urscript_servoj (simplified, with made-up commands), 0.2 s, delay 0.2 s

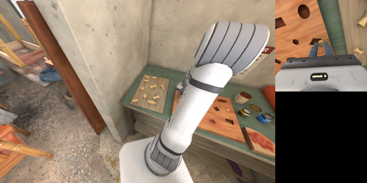R joints 42 16 121 1 44 7, 376 -285 74, 0 1 -100, 76 65 1, 23. Torso joints 415. Base. Camera 2 134 627, 67 -14 -73, -21 -98 0
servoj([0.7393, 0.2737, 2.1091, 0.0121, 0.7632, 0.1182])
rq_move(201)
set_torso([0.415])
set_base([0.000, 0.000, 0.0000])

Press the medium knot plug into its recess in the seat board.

servoj([0.9658, 0.2828, 2.1249, -0.0006, 0.7358, 0.0044])
rq_move(223)
set_base([0.000, 0.000, 0.0001])
